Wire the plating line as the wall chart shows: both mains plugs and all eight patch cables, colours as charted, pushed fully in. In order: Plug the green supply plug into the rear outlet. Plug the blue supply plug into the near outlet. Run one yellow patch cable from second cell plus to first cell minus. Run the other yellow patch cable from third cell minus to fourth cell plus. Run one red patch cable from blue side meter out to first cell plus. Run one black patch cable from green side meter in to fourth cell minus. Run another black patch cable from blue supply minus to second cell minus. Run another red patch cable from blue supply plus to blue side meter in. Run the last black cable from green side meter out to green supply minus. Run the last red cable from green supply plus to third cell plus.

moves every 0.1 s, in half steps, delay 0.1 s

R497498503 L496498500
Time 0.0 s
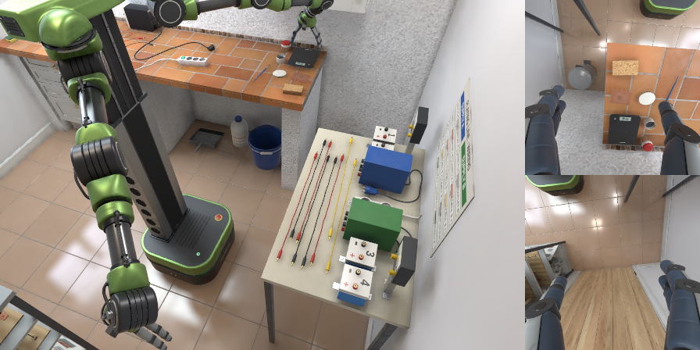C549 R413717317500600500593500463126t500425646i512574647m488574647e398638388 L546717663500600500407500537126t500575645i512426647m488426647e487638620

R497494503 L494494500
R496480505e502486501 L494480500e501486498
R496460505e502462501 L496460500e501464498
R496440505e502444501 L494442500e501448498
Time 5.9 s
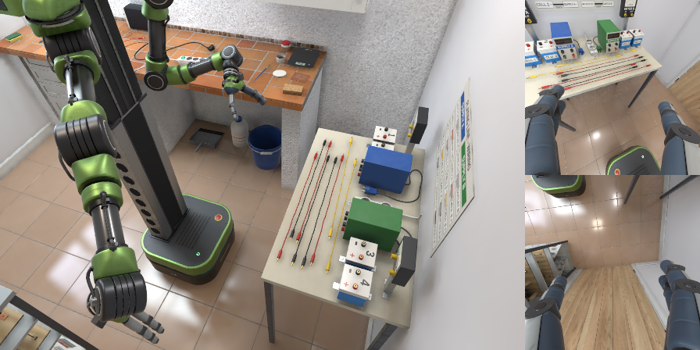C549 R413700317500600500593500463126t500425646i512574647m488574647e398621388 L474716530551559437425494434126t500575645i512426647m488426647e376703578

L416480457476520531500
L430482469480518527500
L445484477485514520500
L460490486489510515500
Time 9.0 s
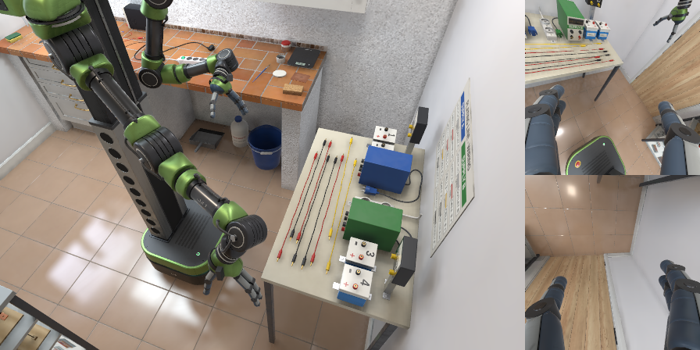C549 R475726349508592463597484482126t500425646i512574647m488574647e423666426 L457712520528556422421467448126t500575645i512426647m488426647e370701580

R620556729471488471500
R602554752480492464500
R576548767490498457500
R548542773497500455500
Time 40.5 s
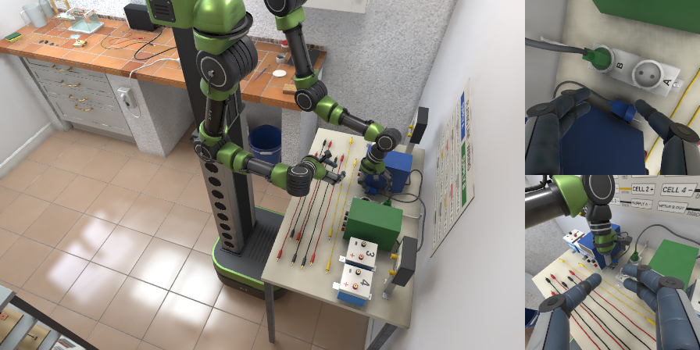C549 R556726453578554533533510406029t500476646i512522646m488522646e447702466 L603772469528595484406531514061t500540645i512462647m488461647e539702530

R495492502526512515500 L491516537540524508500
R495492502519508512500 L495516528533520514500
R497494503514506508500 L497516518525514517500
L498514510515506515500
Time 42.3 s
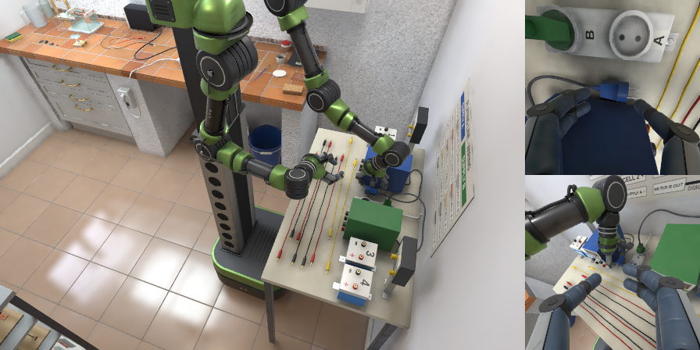C549 R555725453575555536523530407029t500476646i512522646m488522646e447702467 L602778476513599510407508537061t500540645i512462647m488461647e552693518

L502524501503500514500
L500524500
L497522501500500504500
L497518503
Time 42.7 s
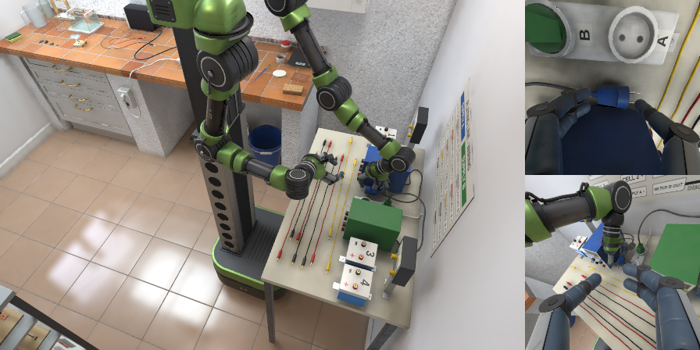C549 R555725453575555536523530407029t500476646i512522646m488522646e447702467 L603782476505599511407501537061t500540645i512462647m488461647e557688514

L497512503
hold
L499502502
hold
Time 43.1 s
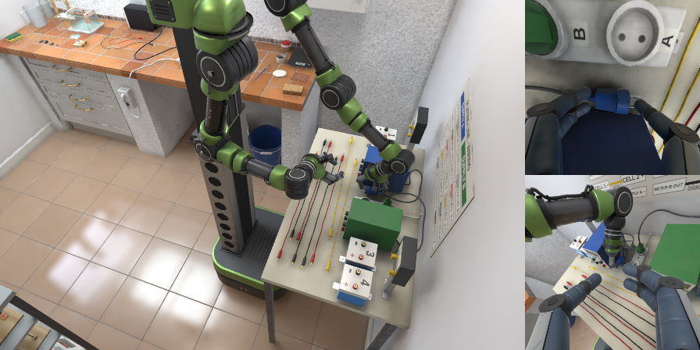C549 R555725453575555536523530407029t500476646i512522646m488522646e447702467 L602784476504599511407500537061t500540645i512462647m488461647e560685512

Lt500496500i500504500m500504500
Lt500495500i500505500m500505500
hold
Lt500495500i500506500m500505500
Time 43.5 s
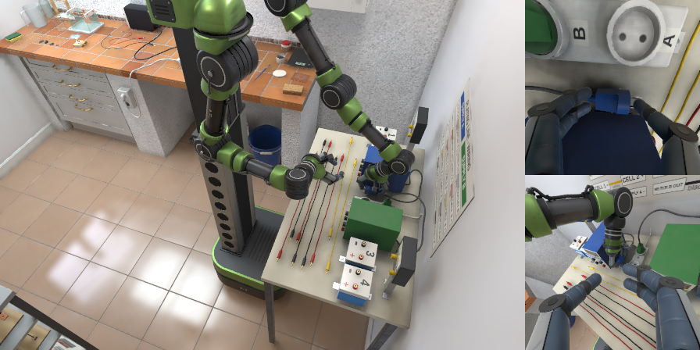C549 R555725453575555536523530407029t500476646i512522646m488522646e447702467 L603785476504599511407500537057t500537645i512464647m488463647e560685512

Lt500495500i500506500m500505500
Lt500495500i500506499m500505500
Lt500495500i500506499m500505500
Lt500495500i500506500m500505500
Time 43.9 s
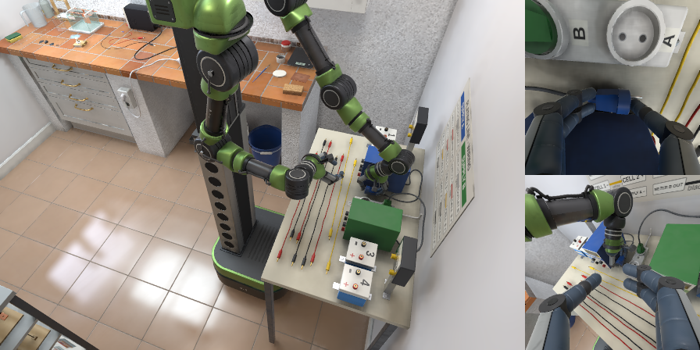C549 R555725453575555536523530407029t500476646i512522646m488522646e447702467 L603785476504599511407500537045t500531646i512470647m488469647e560685512

Lt500501500i500501500m500505500
Lt500495499i500504499m500504499
Lt500486496i500510497m500509497
Lt500477493i500516496m500514496
Lt500477492i500517495m500516495
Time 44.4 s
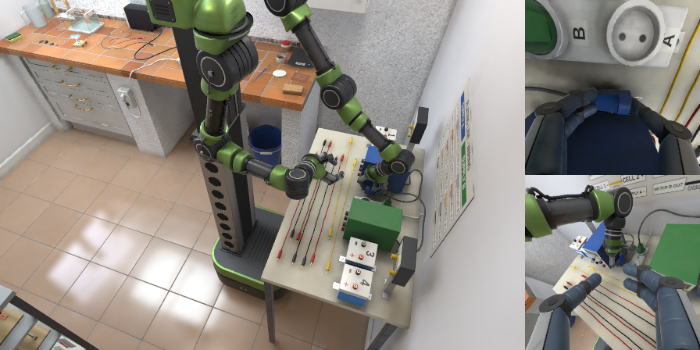C549 R555725453575555536523530407029t500476646i512522646m488522646e447702467 L602785476504599511407500537041t500530645i512472647m488472646e560685512

L500494500498500495500i500518495m500517496
L501486498496500488500m500517495
L499468497495500476500
L496452498491502468500
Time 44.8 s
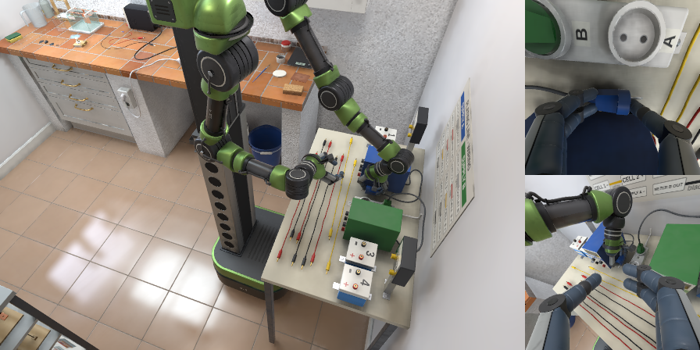C549 R555725453575555537523530407029t500476646i512522646m488522646e447702467 L603784476508599510407503537040t500529645i512472647m488472646e558687513

R498500504 L487440501487504462500
L480440501483508463500
R503502503 L473448498478514465500
R505502504 L469458492474520470500
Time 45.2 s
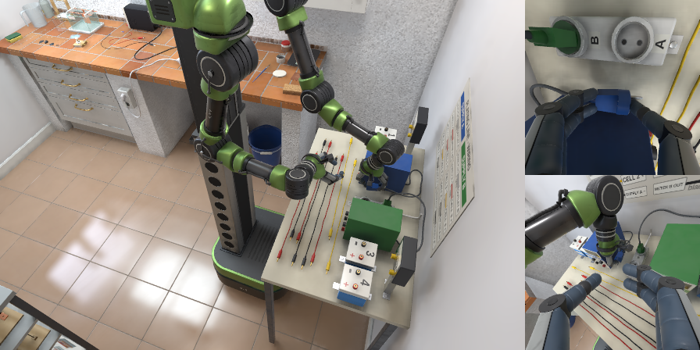C549 R555725453575555537523530407029t500476646i512522646m488522646e447702467 L602775475527596503411523538040t500529645i512471647m488472646e543698523

R507504505 L466464488471526471500
R507504505 L464466487468530472500
R505504504 L463464489468532472500
R505504504 L461462490468532472500
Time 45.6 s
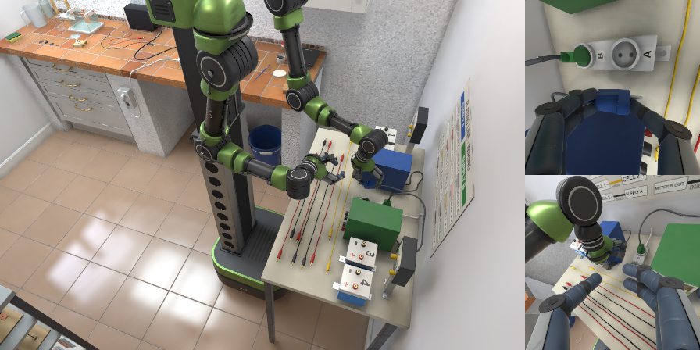C549 R556725454575555537523530407029t500476646i512522646m488522646e447702466 L597770473540590484422543545040t500529645i512471647m488472646e530704535

R505504504 L462460493470532473500
R507504505 L462460493470532473500
R507506505 L461458495470532473500
R507506505 L461456495468532472500
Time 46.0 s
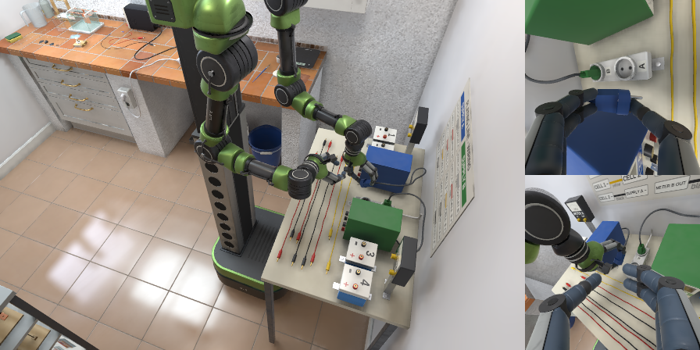C549 R557726454575555536523530407029t500476646i512522646m488522646e447703465 L591763470549577459440564548040t500529645i512471647m488472646e516707549

R504504506 L460456497468532472500
R504504506 L458454498468532472500
R504504506 L458452498470532473500
R505504504 L456450497470532473500
